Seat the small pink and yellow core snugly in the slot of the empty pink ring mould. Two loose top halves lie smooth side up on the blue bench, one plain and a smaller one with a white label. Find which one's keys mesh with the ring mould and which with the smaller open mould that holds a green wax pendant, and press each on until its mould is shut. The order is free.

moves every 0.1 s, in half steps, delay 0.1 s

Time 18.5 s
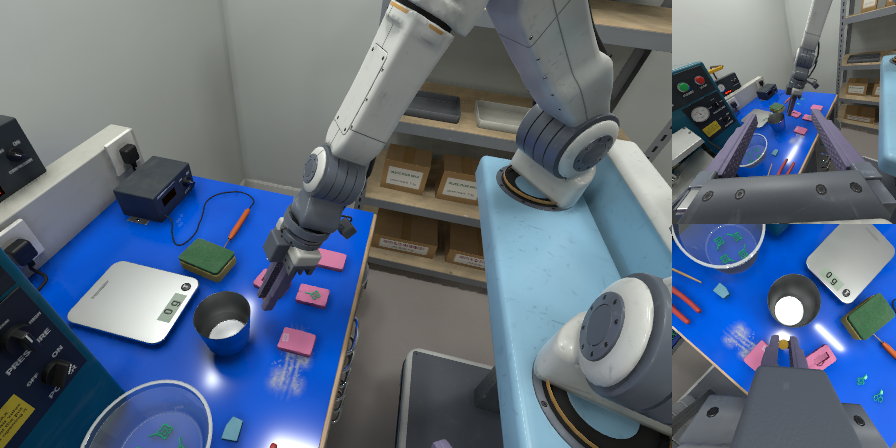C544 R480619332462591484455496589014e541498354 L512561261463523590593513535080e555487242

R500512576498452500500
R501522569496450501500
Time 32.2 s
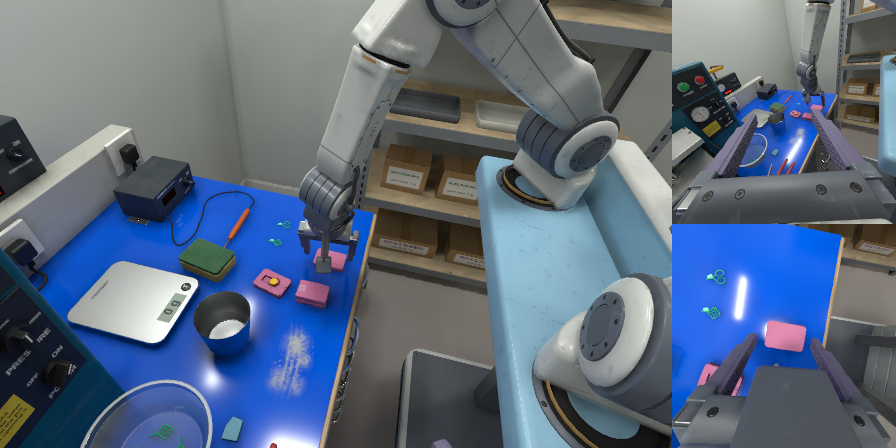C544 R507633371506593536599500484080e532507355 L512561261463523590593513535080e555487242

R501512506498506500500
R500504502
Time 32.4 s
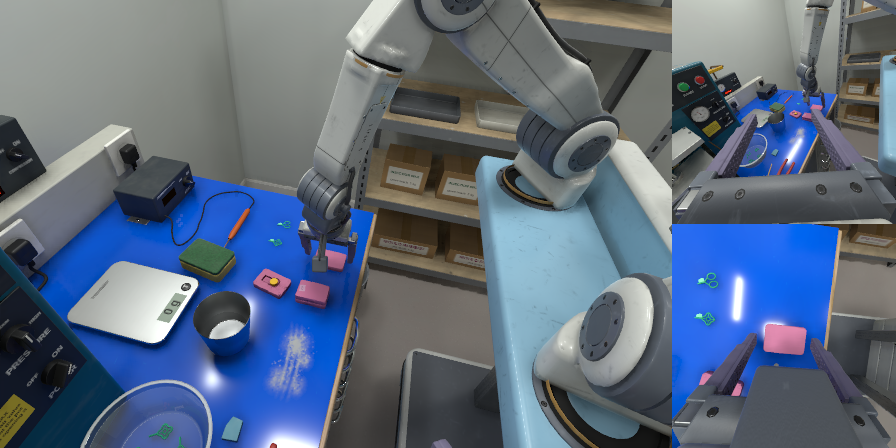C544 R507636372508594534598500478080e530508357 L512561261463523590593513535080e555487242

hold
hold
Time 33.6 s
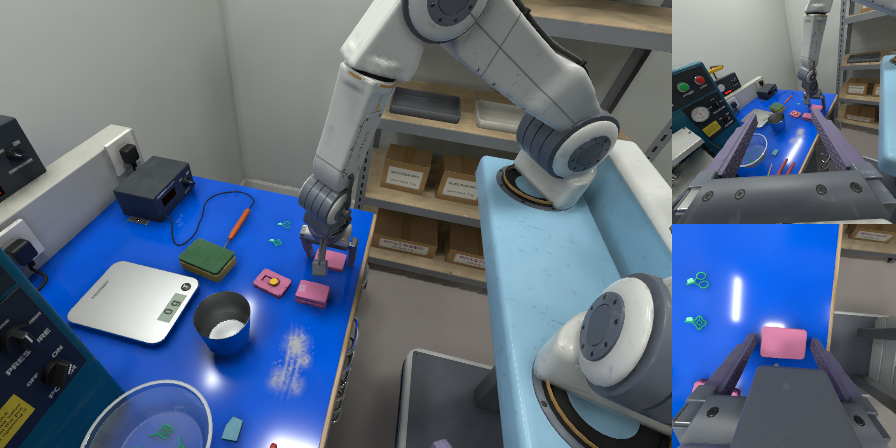C544 R508640373508594533597500476080e528511357 L512561261463523590593513535080e555487242

R500500500500500500460
R500500500500500500460
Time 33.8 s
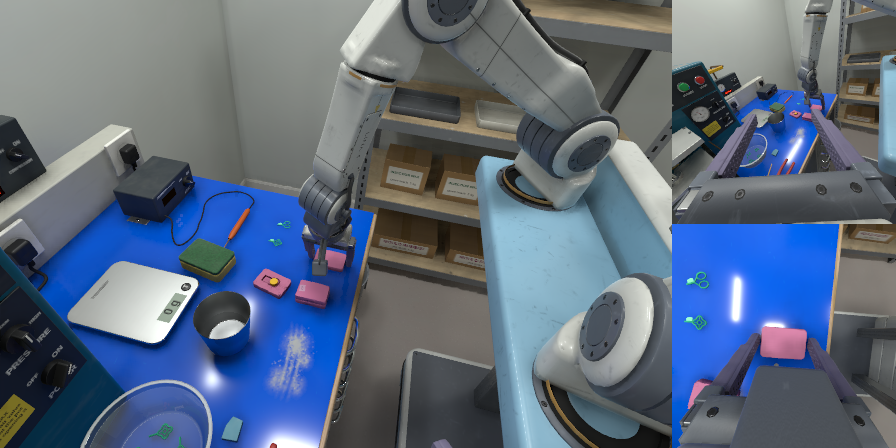C544 R508640373508594533597500476065e528511357 L512561261463523590593513535080e555487242

R500500500500500500490
R500500500500500500490
R500500500500500500490
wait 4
R500474500500498500500
R498450498498494500500
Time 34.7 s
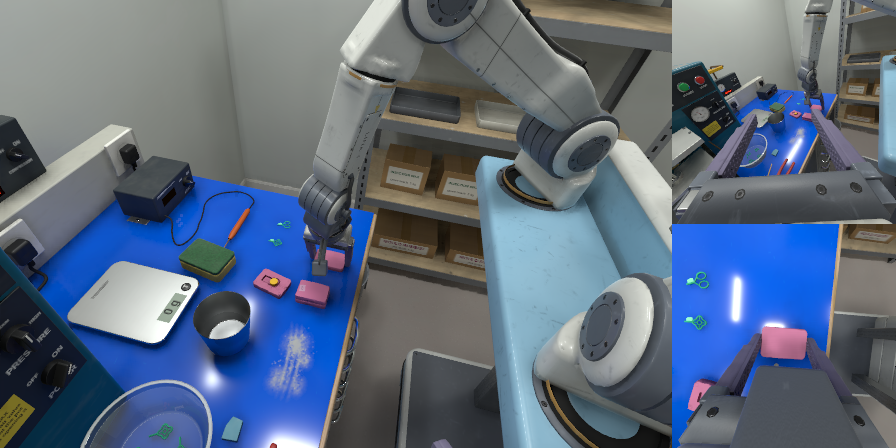C544 R508640373508594533597500476065e528511357 L512561261463523590593513535080e555487242

R496446499498480498500
R493462497496468499500
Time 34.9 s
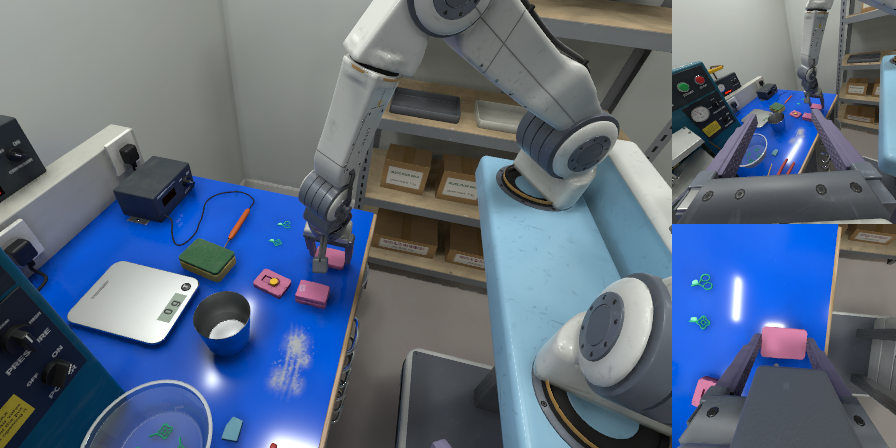C544 R508636373508594533597500478065e530508357 L512561261463523590593513535080e555487242

R491476498496458499500
R489482496496454501500
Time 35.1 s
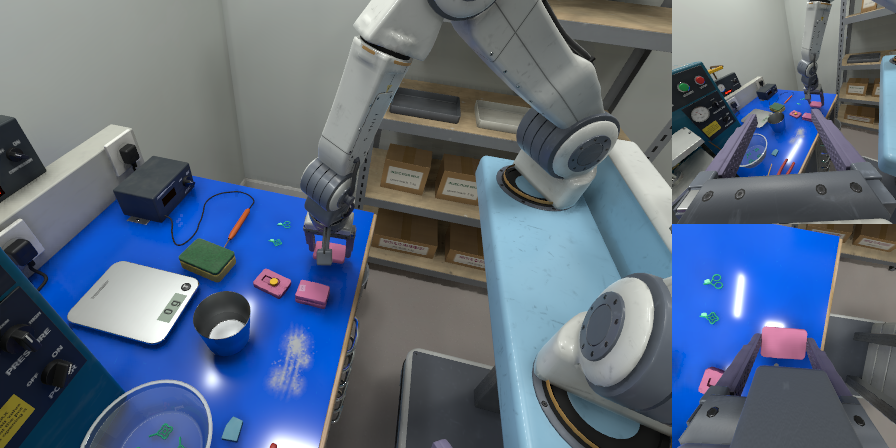C544 R507632373505594533599499486065e533505358 L512561261463523590593513535080e555487242

R487484495496452501500
R487488495496452501500
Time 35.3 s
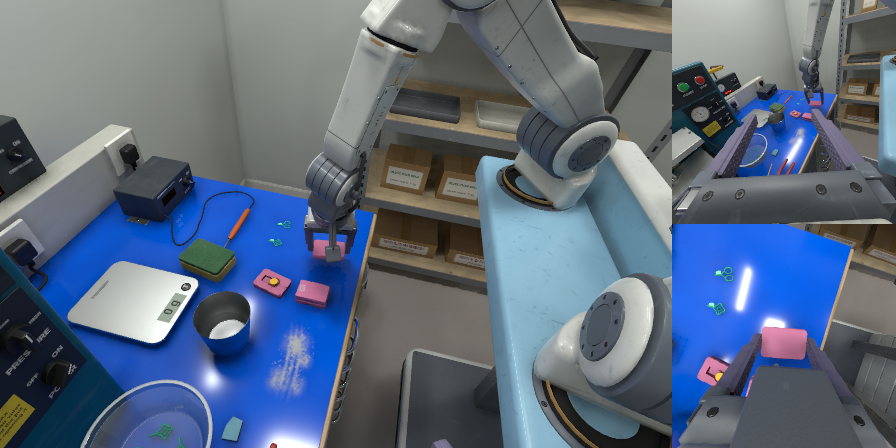C544 R507631373502595532600499495065e534503358 L512561261463523590593513535080e555487242

R486488493496452501500
R484488491496452501500
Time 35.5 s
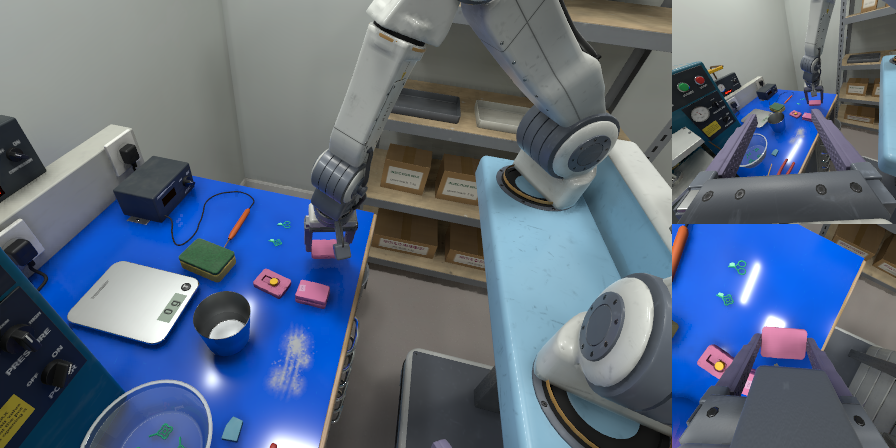C544 R505630372496595531599500513065e536501358 L512561261463523590593513535080e555487242

R483490489496452501500
R481492490496452501500
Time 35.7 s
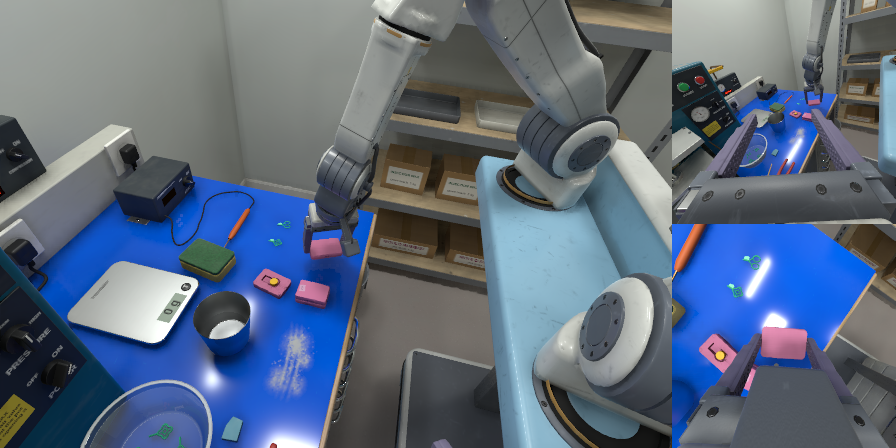C544 R504629372493595529597500524065e537500359 L512561261463523590593513535080e555487242

R481494490494452501500
R481494490494452501500
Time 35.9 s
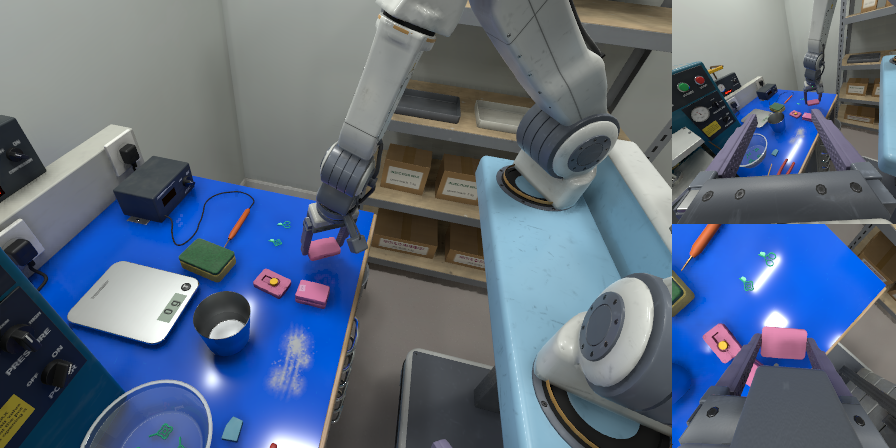C544 R503628371488596526591501540065e538499359 L512561261463523590593513535080e555487242

R481496490496452501500
R481496488496452501500
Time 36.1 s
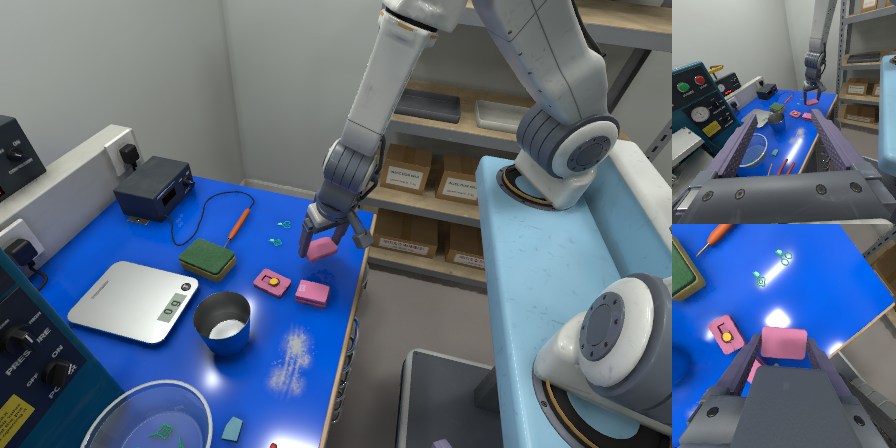C544 R501628370485596523587502550065e538498360 L512561261463523590593513535080e555487242

R481498488496452501500
R481500488496452501500
